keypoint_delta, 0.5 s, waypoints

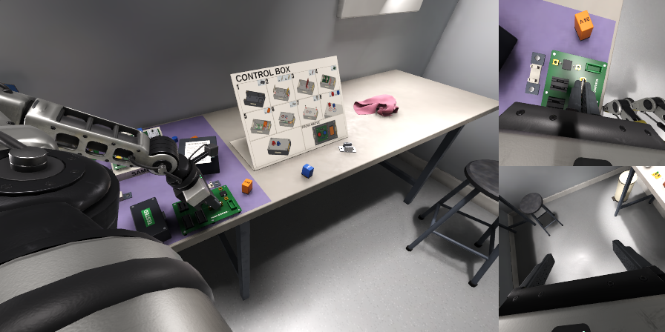R 520 67 -162, 63 74 23, 34 0 -94, 110. L -91 459 397, 38 90 20, 46 0 -89, 5. Base. Head 48 40. Camera 1308, 0 64 77, 100 0 0

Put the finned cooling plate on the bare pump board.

R500499500 L502491501503501485489501511 B500500500
